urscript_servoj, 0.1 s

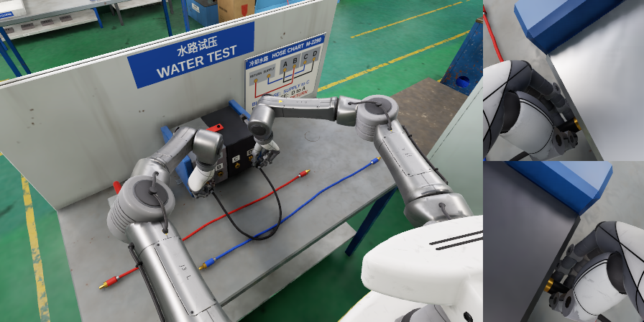R joints 85 49 -85 71 -92 86 -47, 696 -194 76, 5 42 -90, -2 -91 -42, 12, tips 16 36 134, 26 63 135, 6 64 135, -11 46 60. L joints 101 27 -109 60 -70 76 -40, 696 19 76, 5 -42 -91, 4 -90 42, 12, tips 16 -37 134, 26 -64 135, 8 -65 134, -11 -46 60. Torso joints 692. Base. Camera 126 238 876, 57 -36 -74, -54 -84 -1
servoj([1.4854, 0.8518, -1.4922, 1.2466, -1.6024, 1.4962, -0.8269]) # right
rq_move(226) # right
set_thumb([0.016, 0.036, 0.134]) # right
set_index([0.026, 0.063, 0.135]) # right
set_middle([0.006, 0.064, 0.135]) # right
set_ring([-0.011, 0.046, 0.060]) # right
servoj([1.7577, 0.4717, -1.8979, 1.0453, -1.2137, 1.3321, -0.6968]) # left
rq_move(226) # left
set_thumb([0.016, -0.037, 0.134]) # left
set_index([0.026, -0.064, 0.135]) # left
set_middle([0.008, -0.065, 0.134]) # left
set_ring([-0.011, -0.046, 0.060]) # left
set_torso([0.692])
set_base([0.000, 0.000, 0.0000])

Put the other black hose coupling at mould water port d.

servoj([1.4854, 0.8443, -1.4920, 1.2299, -1.6020, 1.4960, -0.8359]) # right
rq_move(255) # right
set_thumb([0.015, 0.060, 0.125]) # right
set_index([0.023, 0.050, 0.130]) # right
set_middle([0.006, 0.053, 0.130]) # right
set_ring([-0.011, 0.046, 0.061]) # right
servoj([1.7538, 0.4640, -1.8972, 1.0226, -1.2117, 1.3361, -0.7097]) # left
rq_move(255) # left
set_thumb([0.017, -0.060, 0.125]) # left
set_index([0.024, -0.052, 0.130]) # left
set_middle([0.006, -0.054, 0.129]) # left
set_ring([-0.011, -0.045, 0.061]) # left
set_base([0.000, 0.000, -0.0001])
